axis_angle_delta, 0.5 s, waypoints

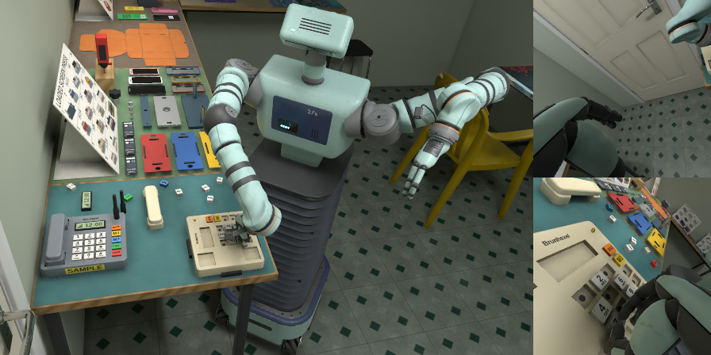R 480 -12 33, 0 -1 -100, -79 -61 0, 1, tips 14 28 89, 16 47 90, 6 37 62. L 376 361 312, 0 0 -100, -98 19 0, 81, tips 13 10 103, 18 -89 104, 3 -90 105. Base. Camera 1299 288 933, -76 -23 -61, -38 92 11

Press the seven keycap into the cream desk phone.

right position: -0.1 -0.2 1.1; rotation: 0.95 0.13 0.27 0.6; gripper: 0.3; thumb: 0.0 -0.3 0.0; index: -0.1 0.7 0.2; middle: 0.0 0.0 -0.1
left position: 0.2 0.0 0.0; rotation: -0.74 0.28 0.62 0.5; index: 0.0 0.0 0.0
base: 0.0 0.0 0.0
